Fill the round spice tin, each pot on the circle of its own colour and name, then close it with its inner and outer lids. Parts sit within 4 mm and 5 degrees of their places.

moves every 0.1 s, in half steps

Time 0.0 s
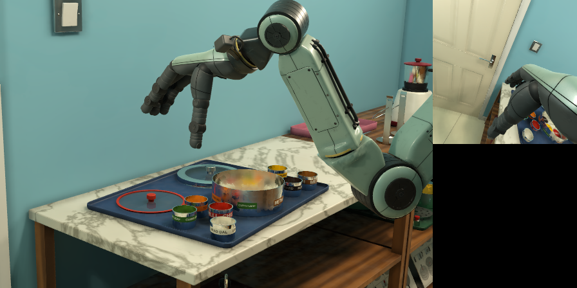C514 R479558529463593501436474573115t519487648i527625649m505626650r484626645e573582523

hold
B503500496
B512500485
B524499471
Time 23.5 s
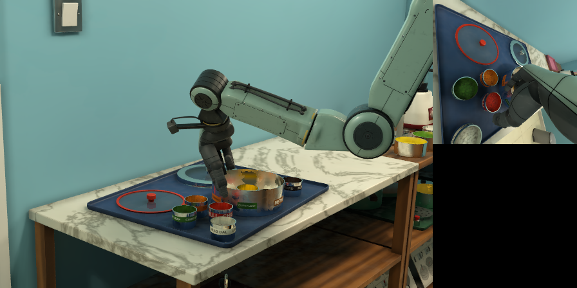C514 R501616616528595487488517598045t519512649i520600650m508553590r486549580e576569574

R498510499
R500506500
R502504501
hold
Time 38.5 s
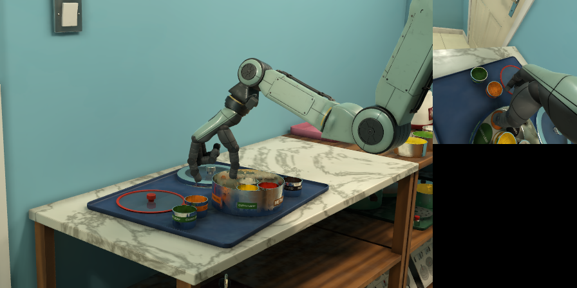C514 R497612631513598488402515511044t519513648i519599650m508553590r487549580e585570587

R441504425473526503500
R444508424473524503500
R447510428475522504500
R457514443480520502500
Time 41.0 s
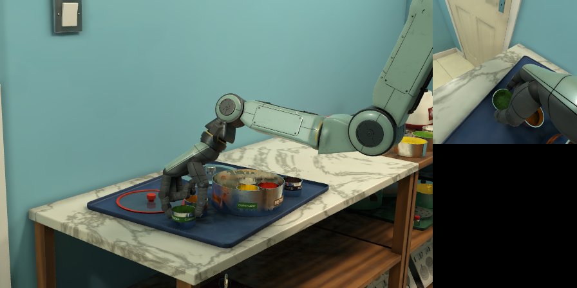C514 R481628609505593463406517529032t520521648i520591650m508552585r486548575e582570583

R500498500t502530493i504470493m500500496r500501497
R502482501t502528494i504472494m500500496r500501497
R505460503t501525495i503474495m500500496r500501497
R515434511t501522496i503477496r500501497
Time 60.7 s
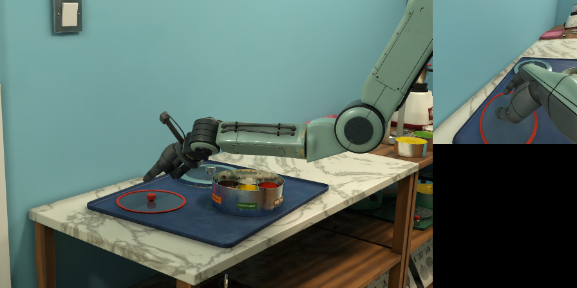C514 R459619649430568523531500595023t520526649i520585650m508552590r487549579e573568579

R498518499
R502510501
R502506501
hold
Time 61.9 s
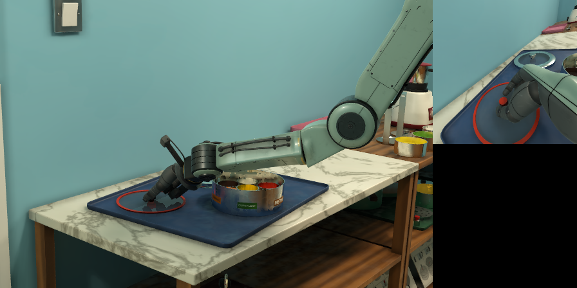C514 R459632649429567523530500595015t520532648i520581649m508552588r487549579e569566580

R500506500t499504501i500496501r500500501
Ri500495501r500500501
Rt500503500i501496500
Rt500506500i501495500
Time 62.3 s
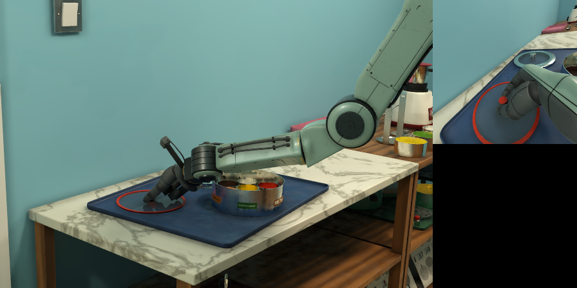C514 R459632649429567523530500595011t520535649i521577650m508552590r487548580e569566580

Rt500505499i501496499m500500499
Rt500510498i501491498m500500497r500500497
Rt500511497i501489497m500499496r500500496
Rt500506498i501494498m500500496
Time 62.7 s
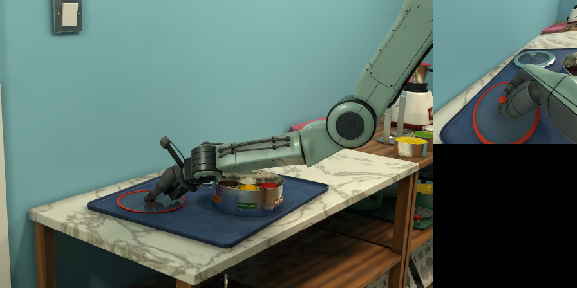C514 R459632649429567523530500595006t520538649i521575650m508552587r487548576e569566580

R500498500t500507498i501493498m500500496r500500497
R502484501m500500496r500500497
R504464500500502500500m500500496r500500497
R516442500500504500500m500500496r500501497
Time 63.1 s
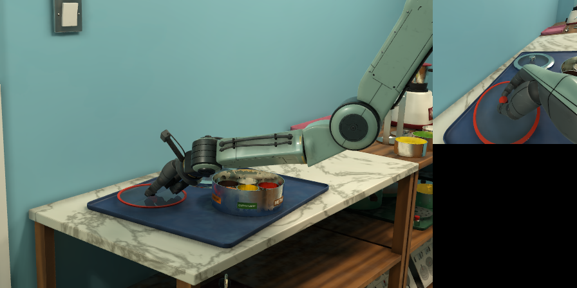C514 R460627649429567523531500595007t519538648i521575650m508552582r487548573e571567579

R529428498500508500500t501507498m500500496r500501497
R548428497500512500500t501508498i501492498m500500496r500501497
R567436495500516500500t501509498i501491498m500501497r500501497
R583454497500520500500t502511497i502489497
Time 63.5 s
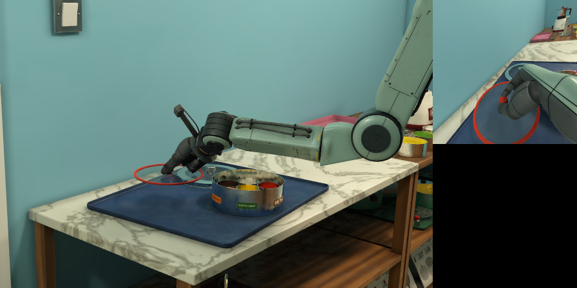C514 R472612648432567530540500591007t519538648i521575650m508553577r487550569e581571575

R592470497502524501500t502513497i502487497m500502498r500501498
R596486497502524501500t502514496i502486496r500502499
R597494496500524500500t502516495i502485495
R596498497500526500500
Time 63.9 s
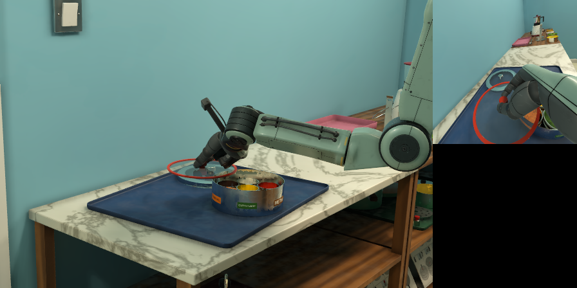C514 R494608648438567541556500583007t520538648i521574650m508554575r486552568e594575571

R596502497502526501500
R596504497502526501500
R592504497501524498500
R573506498501520498500
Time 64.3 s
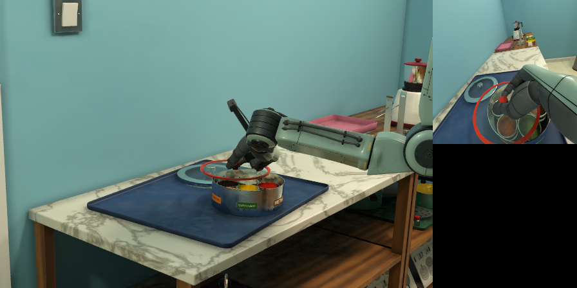C514 R514609648446567552570500572007t520539648i521574650m508554575r486552568e606576567

R554506499500514500500
R532506500500510500500
R518506501t502510497i502489497r500500499
R507506500t502506499i501494499
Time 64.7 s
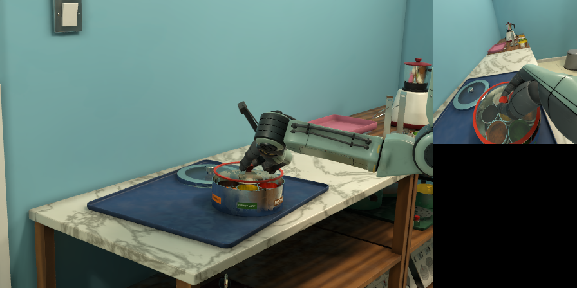C514 R520610648449567555574500568007t520538648i521574650m508554575r486552568e610576566

R503504499
R500502500i500493498
Rt500506498r500500501
hold
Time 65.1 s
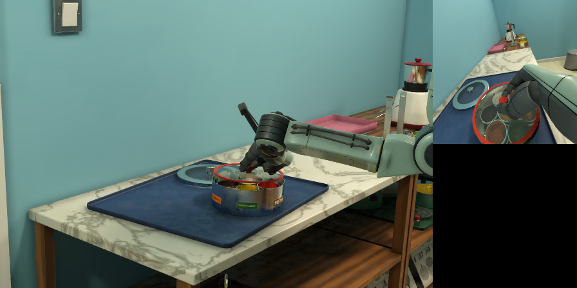C514 R521611648450567555574500568008t520537649i521575650m508554575r487552567e610576566

R500500500
hold
hold
R500508500
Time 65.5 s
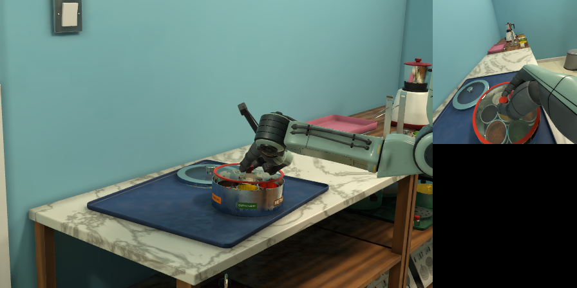C514 R521611648450567555574500568008t520537648i521574650m508554575r486552568e610576566

R500516500501500498500
R500520500
R500522500
R500522500
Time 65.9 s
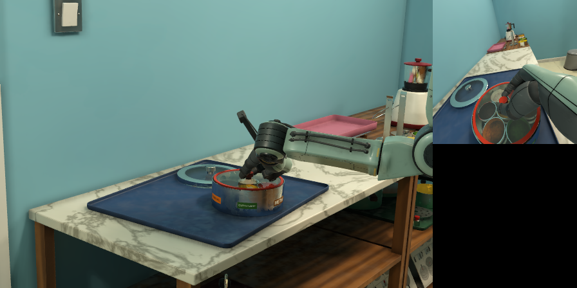C514 R521616648450567555574499568008t520537648i521574650m508554575r486552568e610576566

R500522500
R500520500
R500518500t501506499i501495499
R500512500t500502500i500498500
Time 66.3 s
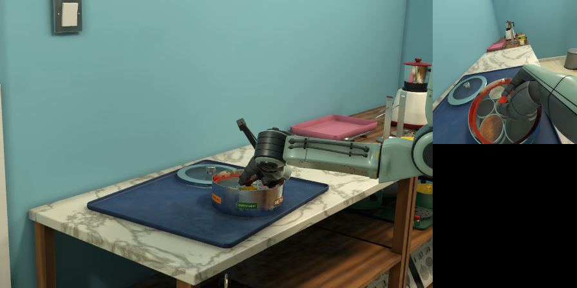C514 R520620648450567555574499568008t520537648i521575650m508554575r486552568e609576566

R500508500t500499500i500501500
hold
Rt500499500i500501500
Rt500499500i500501500
Rt500497500i500503500
Rt500494500i499504500
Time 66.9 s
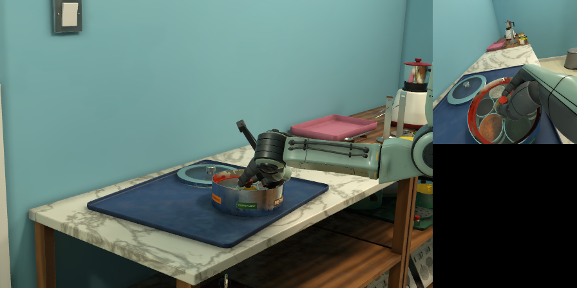C514 R520621648450567555574499568011t520535649i521577650m508554575r486552568e609576566

hold
Rt499495500
R500498500
R500486500t499494500i500504500m500499506r500498505
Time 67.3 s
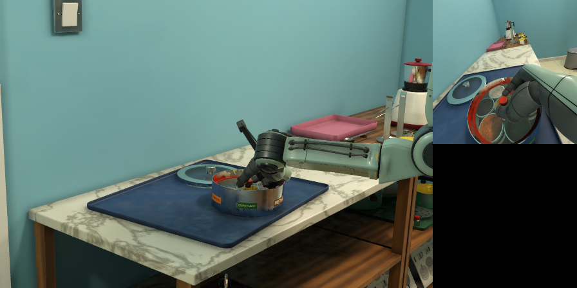C514 R521621648450567555574499568018t520530648i520580650m508554575r486552568e609576566

R499472502t499494500i499507500m500499507r500499506
R493466517502498501500t500496500m500500507r500499506
R486468536502494501500m499501505r500499506
R477482561501490503500m499500503r500498505
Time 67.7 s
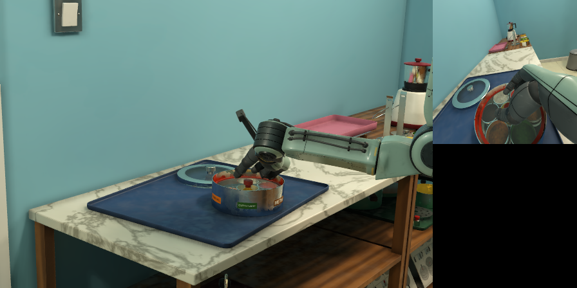C514 R519614651449566554572499569027t519524648i519587650m508554583r487550575e608576567

R469494579502486504500m500500503r500498504
R466498589502486504500m500500503
R465500590502486504500r500500501
R465500590502484504500m500500502r500500501
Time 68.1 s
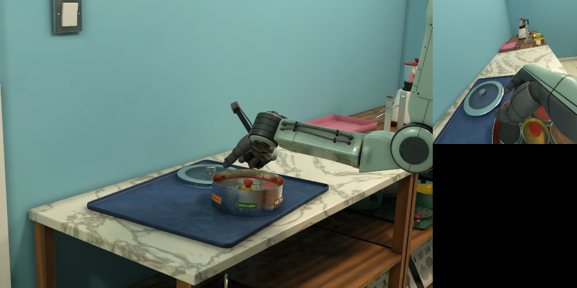C514 R512613667442565550566500575027t519524648i519588650m508553587r487548579e601575572

R465500590502484504500m500500502
R465500590502484504500
R466504589503484502500m500499502
R465508586503486502500
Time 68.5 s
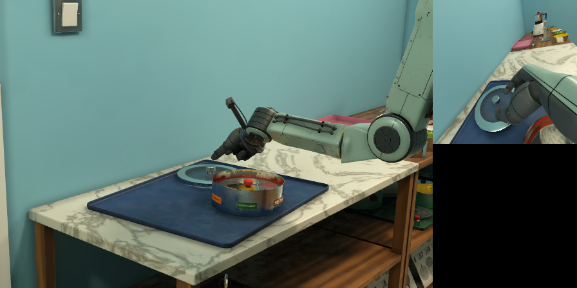C514 R503613690434562543554500584027t519524648i519588650m508553589r487548580e591573583

R468510581502486504500
R476512562501488503500
R483514541
R490514522502496501500
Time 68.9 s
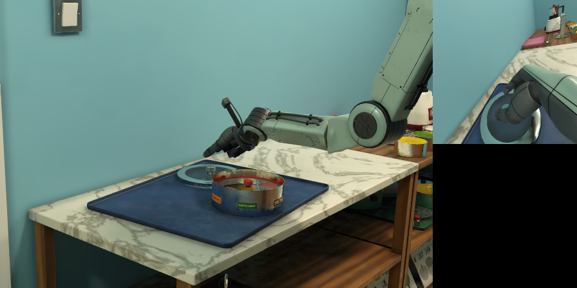C514 R497616703430561538547500588027t519524648i519588650m508552590r487548580e584568593

R495512509
R501508503
R500504500
hold
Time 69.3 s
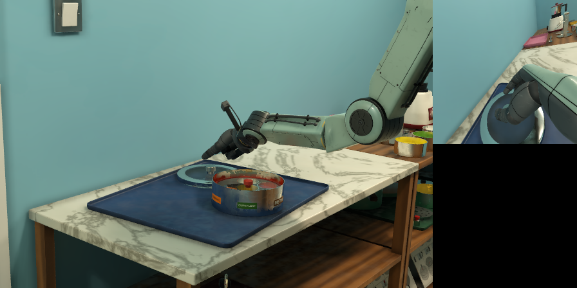C514 R496618705429560537546499589027t519524648i519588650m508552590r487548580e583568595

R500502500
hold
hold
hold
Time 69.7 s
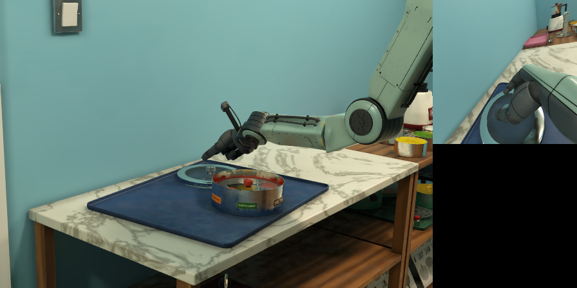C514 R496618705429560537546499589027t519524648i519588650m508552590r487548580e583568595

R501516498t500503500i500497499
R501534498t500506500i501492499m500500499r500500499
R500542500498500499500t500501500i500498500m500501500r500501500
R500540500t500502500i500499500r500500501
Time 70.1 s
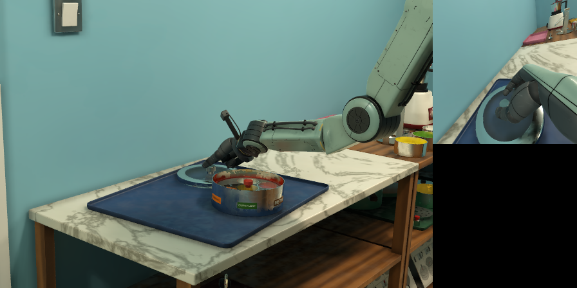C514 R496625705429560537546500589021t520527648i520584650m508553589r487549579e582567596

R500528500t500504500i500497500m500500501r500500501
R500516500t500508500i501495500
R500506500t500504500
Rt500504500i501496500
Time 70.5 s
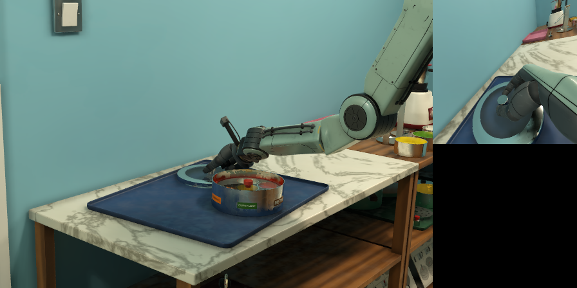C514 R496628704429560537546500589014t520533649i521580650m508552590r487548580e580566598

Rt500501500i500498500r500500499
Rt501513497i502487497m500500497r500500497
Rt502524492i503476492m500499496r500500496
Rt503530489i505471489
Rm500500496r500500496
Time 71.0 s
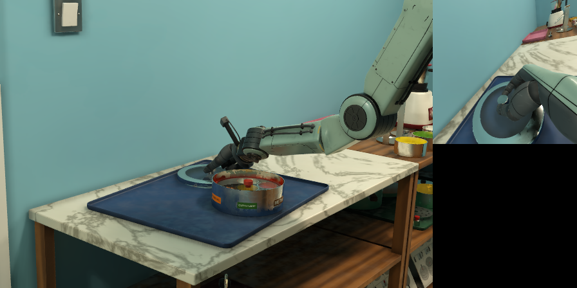C514 R497629704430561537546500589009t520536648i522577650m508552586r487549576e580566598

Rt503530489i505470488m500500496
Rm500500496r500500497
Rt503528490i504471488m500500496r500501497
R500498500t504527491i505472490m500500496r500501497
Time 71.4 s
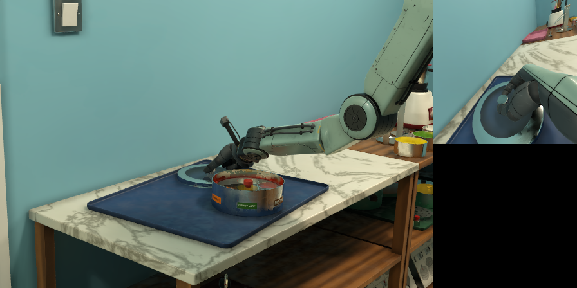C514 R497629704429561537546500589009t520536648i524577650m508552581r487549572e580566598

Rt503526491i503474490m500500496r500501497
Rt502524492i501474491r500501497
Rt503523492i503476491m500501498r500501497
Rt503523493i504476492r500501498
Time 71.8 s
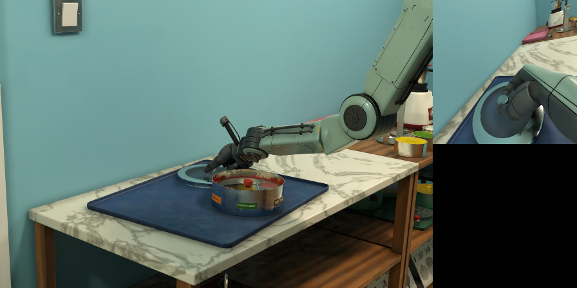C514 R496628705430561537546500589010t519536648i521577650m508552577r487551568e580566598

Rt503522493i504477492m500502498r500501499
R500490500
R500472500t503521494i504478493
R503452495
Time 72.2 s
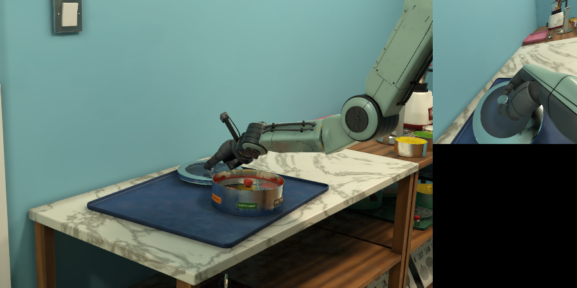C514 R496624705430561537546500589011t519536648i522577650m508554576r487551568e581566597

R507434483500504500500
R513424468502506501500
R521430447502508501500t503521494i502480493
R527446428499512502500t503520494
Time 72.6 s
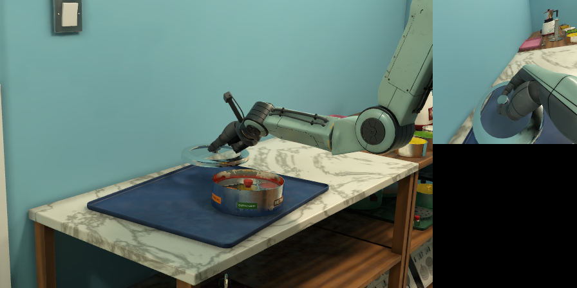C514 R500609696432560541551500586011t519535648i521577650m508554576r487551568e588571588

R534462416500514500500i502481494
R535476410500516500500t503519494
R537488406502516501500
R537496406502516501500
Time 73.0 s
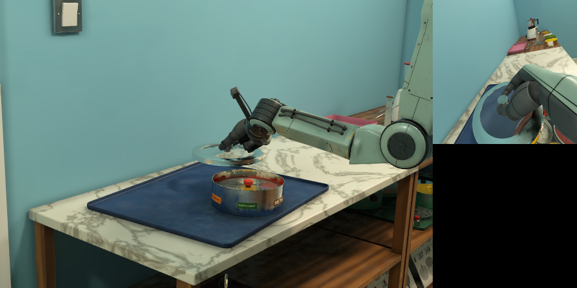C514 R509605676437560549561500579011t520535648i521577650m508554576r487551568e598575575

R537500406500516500500
R536502408500516500500t503521493i503480493
R535504410500516500500
R531504417500514500500t503522493i503479493
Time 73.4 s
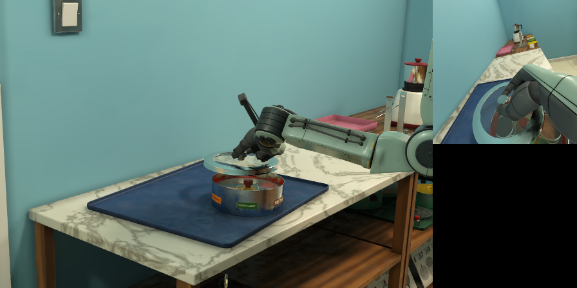C514 R517605656443560556570500571011t520535648i521577650m508554576r487551568e608576567

R526504434500512500500t504524493i504477492
R519506455500508500500t504525492i504476491
R510506474500504500500
R505506487t503524492i504476492
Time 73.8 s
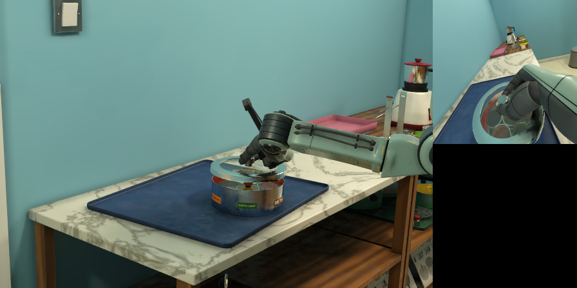C514 R520606648446560559574500568011t520536648i521577650m508554576r487551568e612576565

hold
R500504500
R500502500
Rt503522493i504478492
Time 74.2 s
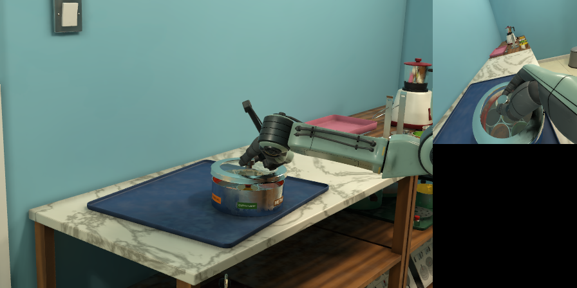C514 R521607647446560559574500568011t520536648i521577650m508554576r487551568e612576565

hold
hold
hold
R500508500t503524492i503477492
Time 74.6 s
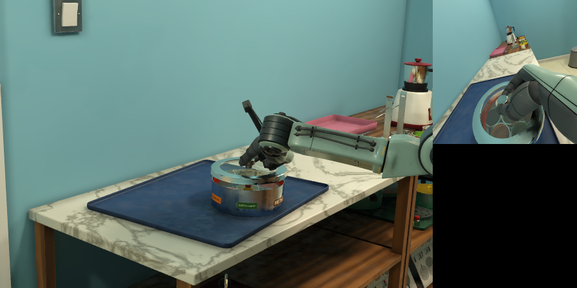C514 R521607647446560559574500568011t520535648i521577650m508554576r487551568e612576565

R500516500499502502500
R503520499
R501520498500500500500
R500520500
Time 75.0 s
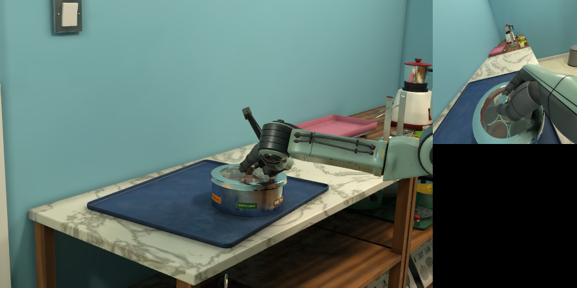C514 R521612647446560559574500567011t520535648i521577650m508554576r487551568e612576565

R500518500t502518495i503482495
R500512500t501506499i501494499
R500508500t500499500i500500499
Ri500500499
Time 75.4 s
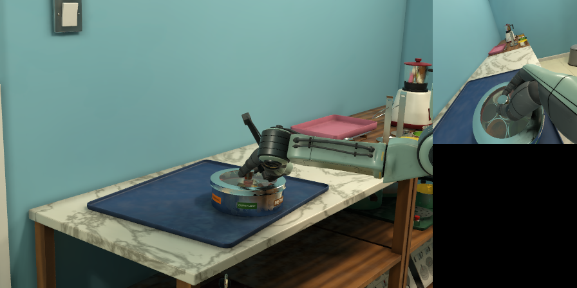C514 R521614648446560559574500567013t519534649i520578650m508554576r487551568e612576565

Rt500499500i500501500
hold
Rt501498500i500502500
Rt500495500i499504500m500499504r500499503
Rm500499507r500498507
Rt500497500m500500507r500497508
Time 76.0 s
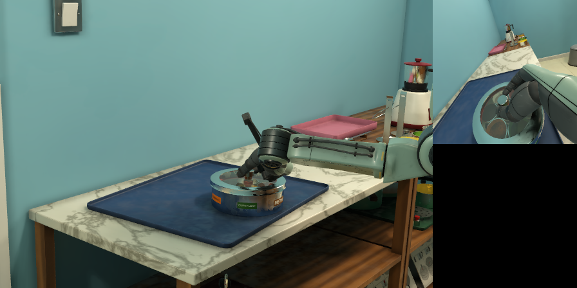C514 R521614647446560559574500567020t519529649i520583650m508553579r487550571e612576565

Rm500501506r500498508
R501502498m499501504
Rr500500503
Rm500500503
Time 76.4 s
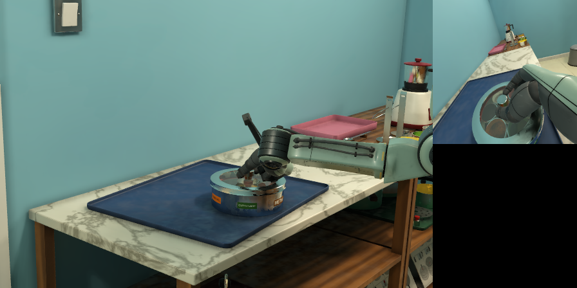C514 R521614647446560559574500567021t520528649i520584650m508553586r487548579e612576565

hold
Rm500500502r500500501
Rm500500502
R500492500t500497500i500503500
R500480500t500493500i500507500m500499502
R504462498t500490500i500510500
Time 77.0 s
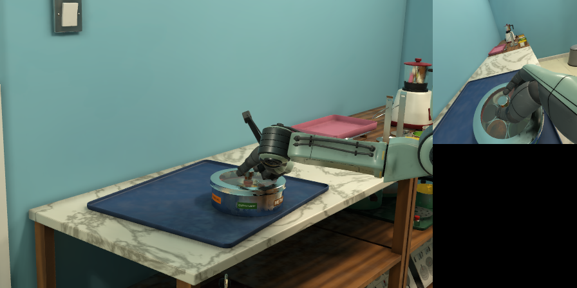C514 R521613647446560559574500567023t520527649i520585650m508553589r487548580e612576565

R507442492t500489500i500511500
R511438488t500489500i500511500
R514446483t500490500i500509500
R513460485
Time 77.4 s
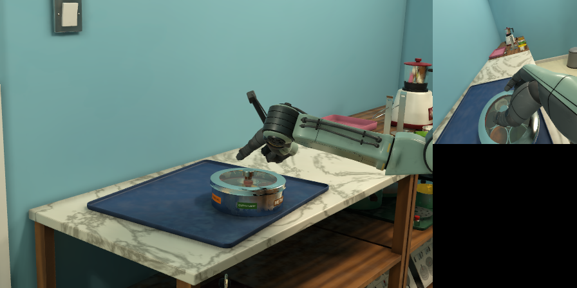C514 R523600645446560559574501567045t519512649i520600650m508552590r487548580e615576564

R510474490
R506484494
R504492498
R501496498
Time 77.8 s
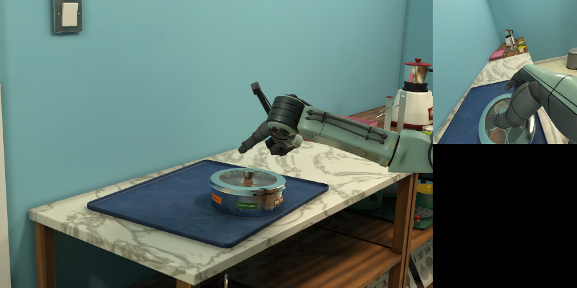C514 R525596643446560559574500567049t519509649i520603650m508552590r487548580e617576564

hold
hold
R500500500
hold
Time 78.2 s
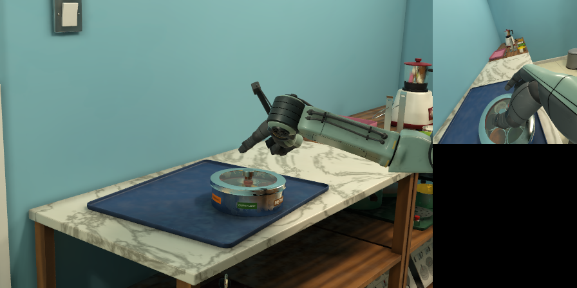C514 R525596643446560559574500567049t519509649i520603650m508552590r487548580e617576564

hold
hold
hold
hold
